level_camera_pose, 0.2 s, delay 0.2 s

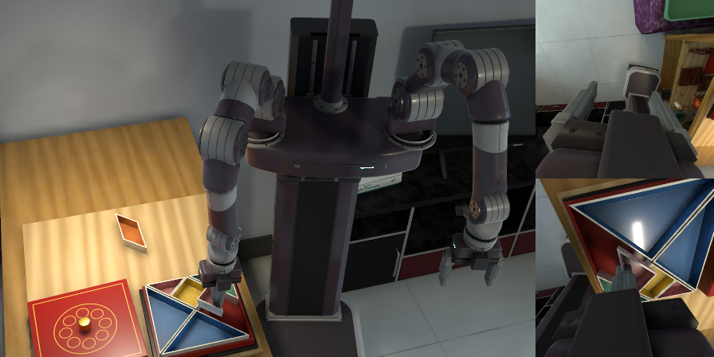R -73 1406 1151, -8 100 -2, -95 -8 -29, 2. L 491 1224 1075, 0 100 0, -100 0 -2, 94. Base. Camera 1485, 2 66 75, 100 -4 0
R482852538492600498405492471002 L623806519500600500400500498094 B500500500

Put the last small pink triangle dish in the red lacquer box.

R481857537492600498405492471000
